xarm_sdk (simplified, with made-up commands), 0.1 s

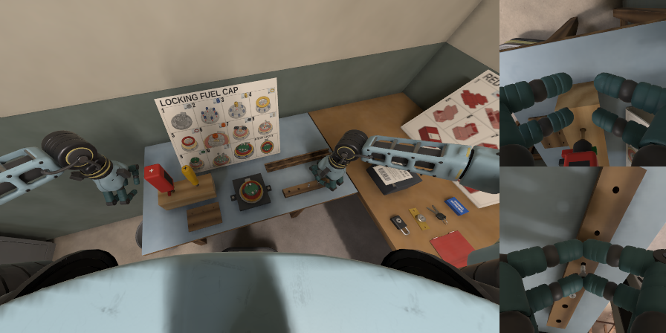R 407 -282 31, 0 0 -100, -81 -58 0, 0, tips 19 -6 109, 19 6 109, -19 8 110, -19 -8 110. L 332 381 115, 0 0 -100, 100 9 0, 16, tips 19 16 109, 19 -16 109, -19 -16 109, -19 16 109. Base. Head 0 60. Camera 120 0 633, 50 0 -87, 0 -100 0
right.set_servo_cartesian([407.0, -281.6, 30.9, -179.9, 0.0, -54.6])
right.set_gripper_position(0)
right.move_thumb(18.6, -6.1, 109.1)
right.move_index(18.6, 6.4, 109.0)
right.move_middle(-18.6, 7.5, 110.1)
right.move_ring(-18.6, -7.5, 110.1)
left.set_servo_cartesian([331.6, 381.2, 114.8, 180.0, 0.1, 94.9])
left.set_gripper_position(121)
left.move_thumb(18.6, 16.3, 109.4)
left.move_index(18.6, -15.8, 108.9)
left.move_middle(-18.6, -16.0, 108.9)
left.move_ring(-18.6, 16.4, 109.1)
base.move(0.0, 0.0, 0.0)
head.move(0.0, 59.9)

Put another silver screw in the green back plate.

right.set_servo_cartesian([403.8, -243.9, 57.9, -180.1, -0.2, -59.7])
right.move_thumb(18.6, -4.4, 108.3)
right.move_index(18.6, 4.0, 107.3)
right.move_middle(-18.6, 3.8, 107.8)
right.move_ring(-18.6, -3.7, 107.8)
left.set_servo_cartesian([331.5, 381.3, 114.8, 180.0, 0.1, 94.9])
left.set_gripper_position(119)
left.move_thumb(18.6, 16.4, 109.5)
left.move_index(18.6, -15.9, 108.8)
left.move_middle(-18.6, -16.0, 108.8)
left.move_ring(-18.6, 16.6, 109.1)
base.move(-0.1, 0.1, 0.0)
